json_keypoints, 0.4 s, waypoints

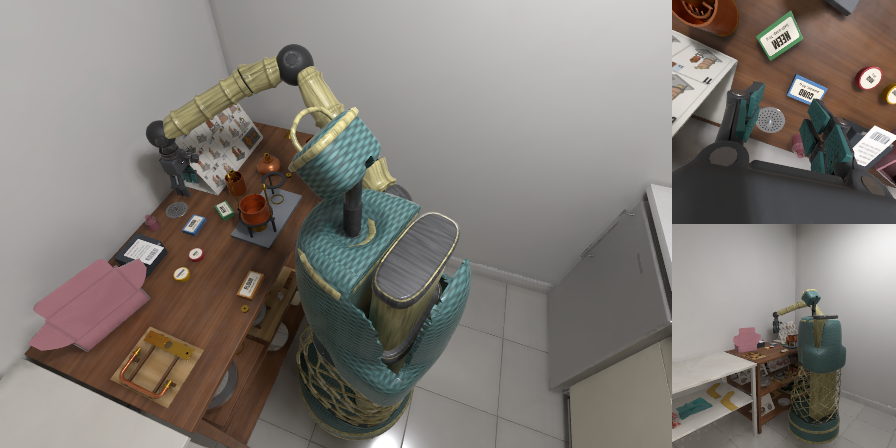R 759 62 174, -1 -1 -100, -44 90 0, 58. Base. Camera -254 440 1091, 39 -49 -78, -79 -62 -1
{"arm": {"points": [761.2, 63.2, 294.1, 776.6, 26.8, 174.3, 742.2, 97.3, 174.1]}, "base": [0.0, 0.0, 0.000]}

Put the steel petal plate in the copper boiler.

{"arm": {"points": [877.0, 109.3, 196.3, 887.3, 71.0, 76.5, 865.3, 146.3, 76.2]}}
